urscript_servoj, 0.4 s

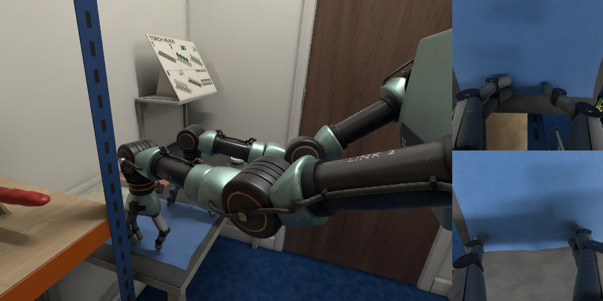R joints 45 -13 52 -10 -96 5, 636 -113 770, 4 0 -100, 100 6 4, 126, tips 0 -77 145, 12 74 147, -12 74 146. L joints 53 -16 38 -10 -92 16, 646 80 776, 0 1 -100, -100 -6 0, 50, tips 0 34 145, 12 -33 146, -12 -33 147. Torso joints 643. Base. Camera 261 469 1216, 38 -86 -34, -91 -41 3
servoj([0.7823, -0.2335, 0.9151, -0.1716, -1.6671, 0.0823]) # right
rq_move(0) # right
set_thumb([0.000, -0.077, 0.145]) # right
set_index([0.012, 0.074, 0.147]) # right
set_middle([-0.012, 0.074, 0.146]) # right
servoj([0.9274, -0.2733, 0.6623, -0.1686, -1.6089, 0.2717]) # left
rq_move(154) # left
set_thumb([0.000, 0.034, 0.145]) # left
set_index([0.012, -0.033, 0.146]) # left
set_middle([-0.012, -0.033, 0.147]) # left
set_torso([0.643])
set_base([0.000, 0.000, 0.0000])

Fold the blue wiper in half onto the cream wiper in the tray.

servoj([0.7910, -0.2338, 0.9206, -0.1704, -1.6828, 0.0818]) # right
set_thumb([0.000, -0.075, 0.145]) # right
set_middle([-0.012, 0.075, 0.146]) # right
rq_move(153) # left
set_thumb([0.000, 0.035, 0.145]) # left
set_index([0.012, -0.032, 0.146]) # left
set_base([0.000, 0.000, -0.0002])
